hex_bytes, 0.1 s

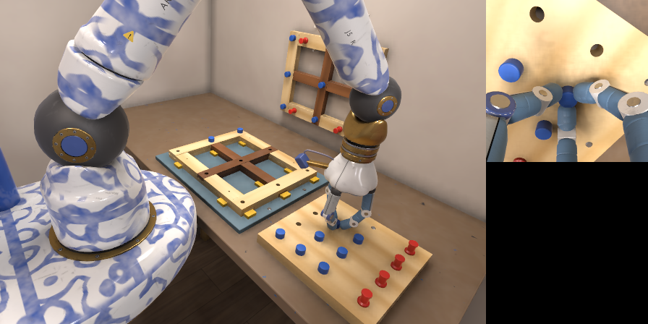R 212 388 448, -1 100 0, 76 1 65, 12, tips 0 -13 146, 13 8 146, -12 7 147. Base. Camera 1276, 3 51 86, 100 -6 0

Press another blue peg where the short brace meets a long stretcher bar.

8008007C0800800800FFF800800800800800800800800800800800800
